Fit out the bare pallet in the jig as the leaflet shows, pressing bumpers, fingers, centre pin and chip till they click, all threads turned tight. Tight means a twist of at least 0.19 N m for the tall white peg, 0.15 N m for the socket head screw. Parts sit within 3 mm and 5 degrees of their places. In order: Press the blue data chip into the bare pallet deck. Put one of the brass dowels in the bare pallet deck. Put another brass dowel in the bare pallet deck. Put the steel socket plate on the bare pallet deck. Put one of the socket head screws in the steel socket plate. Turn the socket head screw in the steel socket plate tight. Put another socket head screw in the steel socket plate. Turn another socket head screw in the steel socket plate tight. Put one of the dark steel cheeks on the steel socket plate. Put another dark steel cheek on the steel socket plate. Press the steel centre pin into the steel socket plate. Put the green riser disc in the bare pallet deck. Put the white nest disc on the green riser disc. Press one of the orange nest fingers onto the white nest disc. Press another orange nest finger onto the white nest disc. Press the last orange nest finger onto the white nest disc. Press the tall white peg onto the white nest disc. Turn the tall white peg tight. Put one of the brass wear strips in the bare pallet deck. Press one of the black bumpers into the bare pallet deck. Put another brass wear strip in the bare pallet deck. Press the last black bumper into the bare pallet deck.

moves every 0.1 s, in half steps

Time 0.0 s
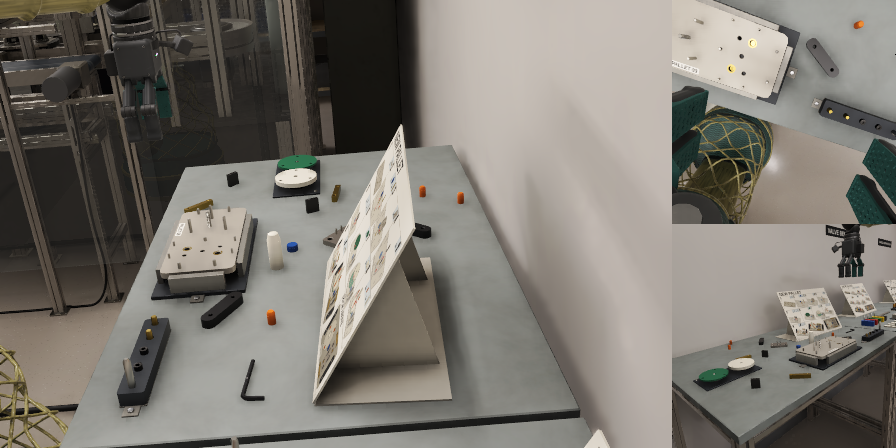C525 R417588546499600500508500400112e341524454

hold
B499500504
B497500516
B494500531
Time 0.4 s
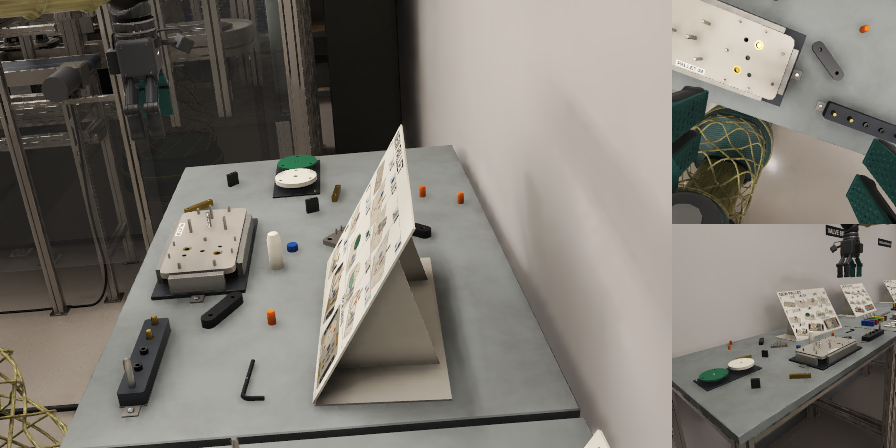C525 R417588551499600500511500401112e343524456

R501500506 B491500545
B489499557
R499498504 B487499566
B486499570
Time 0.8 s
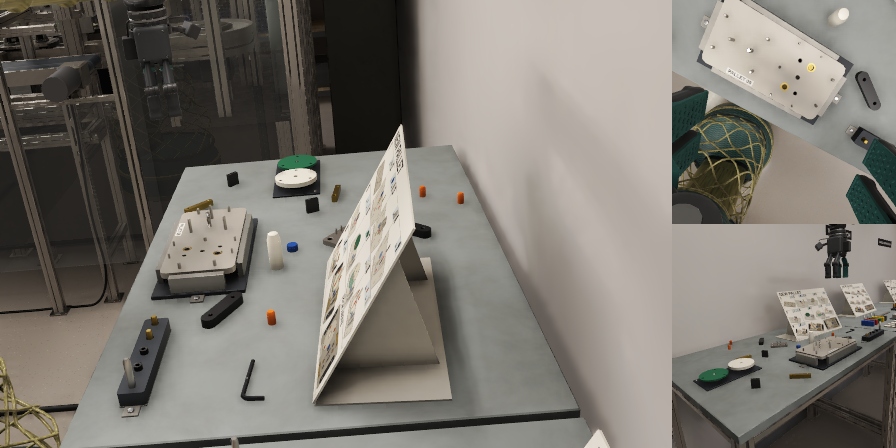C525 R415588580499600500529500404112e357524471

B486499570
R499500502 B487499567
B488499561
B490499550
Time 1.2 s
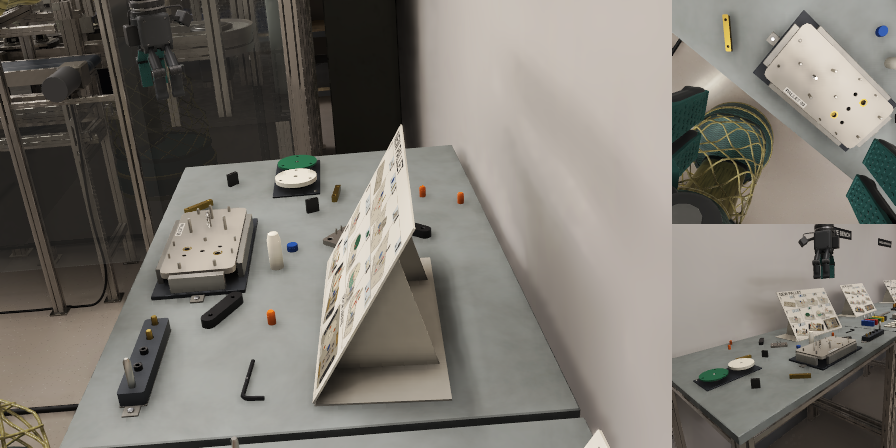C525 R407588610499600499546500411112e372524493

B493500537
R498498496 B496500521
R501500496
R501500496
